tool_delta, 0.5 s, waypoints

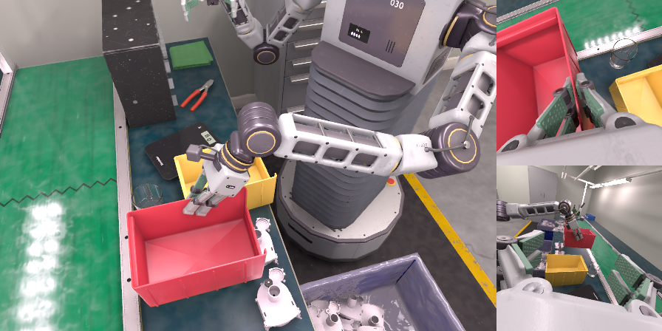R -105 457 891, 3 14 -99, -100 6 -2, 112. L -114 626 402, -56 81 -16, -28 0 96, 3. Camera 860, -1 77 63, 100 1 0

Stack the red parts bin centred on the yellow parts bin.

R500500500500500500500 L475607453501500503497
